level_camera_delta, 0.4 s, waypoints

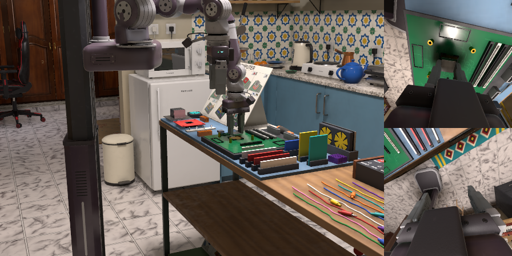R 72 216 1389, 0 100 0, 13 0 -99, 94. L 162 446 1783, 0 100 0, 92 0 39, 33. Base. Camera 512, 0 24 97, 100 1 0

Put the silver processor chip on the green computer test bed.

R500500500500500500500 L499509501500500500490 B500500500
